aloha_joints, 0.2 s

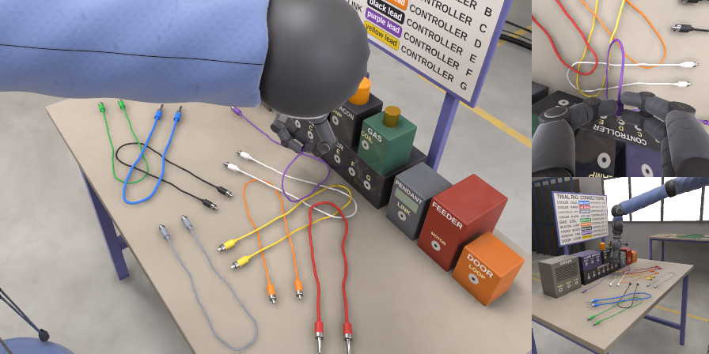R joints 85 53 -105 93 -67 -8 35, 791 -419 115, 10 0 -100, -8 100 -1, 4, tips 0 -16 159, 15 9 160, -15 13 161. Torso joints 855. Base. Camera 93 -925 874, 53 47 -70, 66 -75 0
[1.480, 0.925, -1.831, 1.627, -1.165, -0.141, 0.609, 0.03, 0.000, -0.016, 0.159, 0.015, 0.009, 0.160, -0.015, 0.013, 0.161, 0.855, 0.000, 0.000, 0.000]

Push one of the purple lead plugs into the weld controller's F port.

[1.429, 0.952, -1.817, 1.569, -1.140, -0.154, 0.710, 0.00, 0.000, -0.003, 0.151, 0.015, 0.000, 0.155, -0.015, 0.001, 0.155, 0.854, 0.000, 0.000, 0.000]
